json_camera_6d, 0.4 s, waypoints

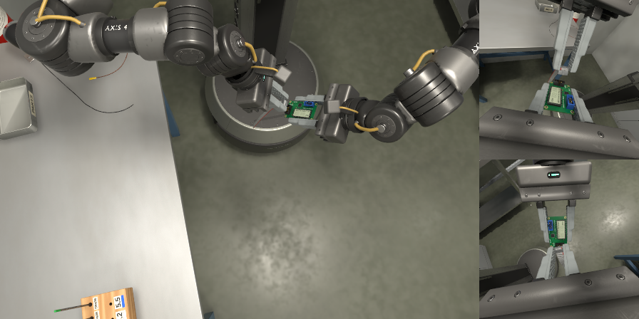R 87 -122 806, 57 29 77, -17 96 -23, 16. L 128 -106 837, -71 -14 69, 31 -94 13, 39. Camera 961, 0 -28 -96
{"right": {"position": [0.087, -0.122, 0.806], "rotation": [0.802, -0.002, -0.597, -0.171, 0.957, -0.234], "gripper": 0.016}, "left": {"position": [0.128, -0.106, 0.837], "rotation": [-0.634, -0.305, -0.711, 0.313, -0.942, 0.125], "gripper": 0.039}}

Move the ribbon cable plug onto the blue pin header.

{"right": {"position": [0.096, -0.124, 0.801], "rotation": [0.814, -0.306, -0.494, 0.093, 0.908, -0.409], "gripper": 0.000}, "left": {"position": [0.128, -0.106, 0.837], "rotation": [-0.633, -0.305, -0.712, 0.313, -0.941, 0.125], "gripper": 0.030}}
